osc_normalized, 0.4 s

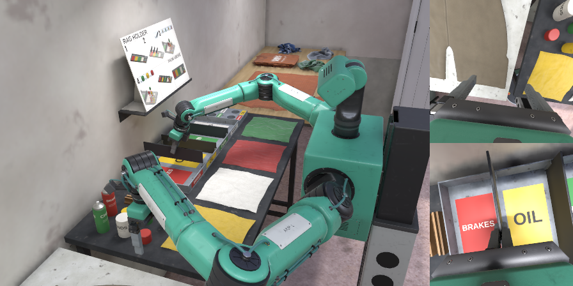R 763 -227 92, 34 0 -94, 0 -100 0, 4. L 495 425 228, 0 0 -100, 0 -100 0, 110. Base. Camera 29 1098 922, 33 -82 -47, -93 -36 -3

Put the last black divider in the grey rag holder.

[0.004, 0.001, -0.066, 0.017, -0.005, 0.001, 0.96, 0.000, 0.000, 0.000, 0.000, 0.000, 0.000, -1.00, 0.000, 0.000, 0.000]
